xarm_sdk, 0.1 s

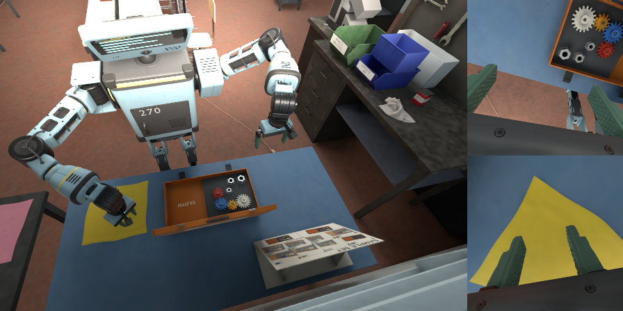R 484 -235 106, 0 -1 -100, 68 -73 0, 50. L 440 406 378, 0 0 -100, 0 -100 0, 110. Base. Camera 902 65 1041, -54 21 -81, 30 95 5
right.set_servo_cartesian([483.7, -234.5, 106.0, 179.7, 0.2, 42.7])
right.set_gripper_position(383)
left.set_servo_cartesian([440.4, 405.8, 377.8, -179.9, -0.1, 0.0])
left.set_gripper_position(850)
base.move(0.0, 0.0, 0.0)

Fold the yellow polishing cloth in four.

right.set_servo_cartesian([483.5, -234.4, 105.9, 179.7, 0.2, 42.7])
left.set_servo_cartesian([440.4, 405.8, 377.7, -180.0, -0.1, 0.0])
base.move(-2.5, -30.9, -0.5)
